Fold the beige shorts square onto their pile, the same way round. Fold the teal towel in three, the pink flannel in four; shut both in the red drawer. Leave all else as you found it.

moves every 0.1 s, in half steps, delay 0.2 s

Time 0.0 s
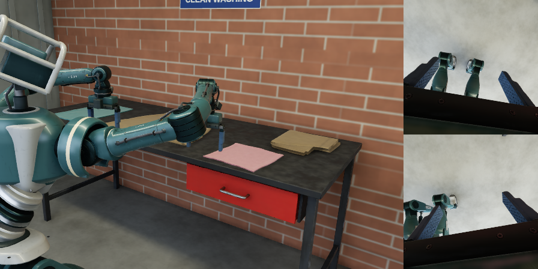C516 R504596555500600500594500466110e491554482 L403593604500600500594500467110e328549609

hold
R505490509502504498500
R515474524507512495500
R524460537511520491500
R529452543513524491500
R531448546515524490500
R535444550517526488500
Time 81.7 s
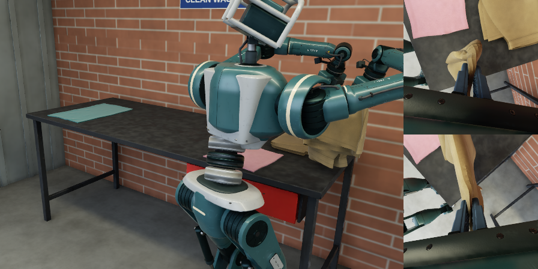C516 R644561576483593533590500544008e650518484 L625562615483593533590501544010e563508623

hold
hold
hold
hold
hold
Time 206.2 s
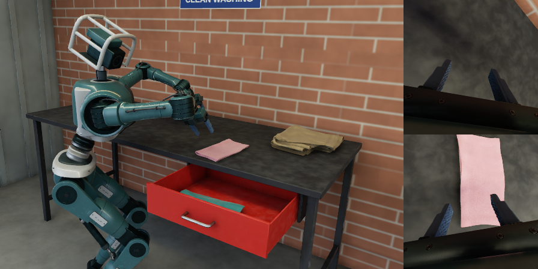C516 R508611657549583526582466454070e483561568 L499610746539579548592471473069e418554765

R516508504479476504500
R518508504479476504500
R518506504479474504500
R518506502479474504503
R518506504479474504500
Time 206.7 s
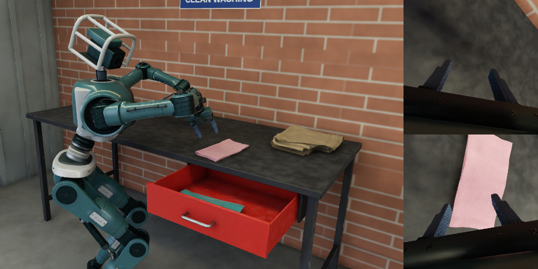C516 R512613658540589521591463481073e484560572 L499610746539579548592471473069e418554765

R520508504479472504500
R520508504479472504500e501492530
R520508502477474504500
R520506502478474502500
R518506502480472502503
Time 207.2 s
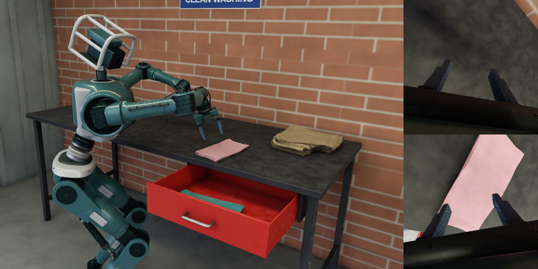C516 R517615659532594512593467512076e484560579 L499610746539579548592471473069e418553765

R518506502479472504500
R520506504479474504500
R520506502479476504500
R520506502480476502500
R518506502480476502500
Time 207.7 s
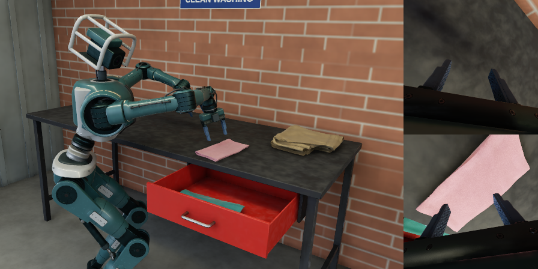C516 R522617660527596500588475541079e484560589 L499610746539579548592471473069e418553765

R516506502482476502500
R518504502484476502500
R518504502484478502500
R516504504484480502500
R514504502484482502500
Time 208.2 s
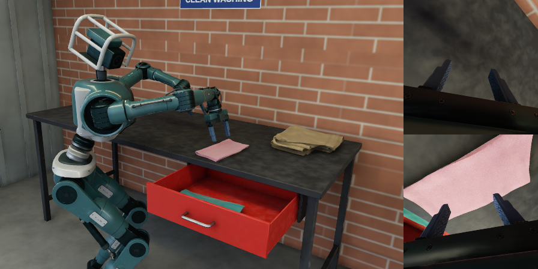C516 R527618660526596488576487564079e483561598 L499610746539579548592471473069e418553765

R514502502486484502500
R512502501488486501500
R506502501
R502502500498496500500
hold
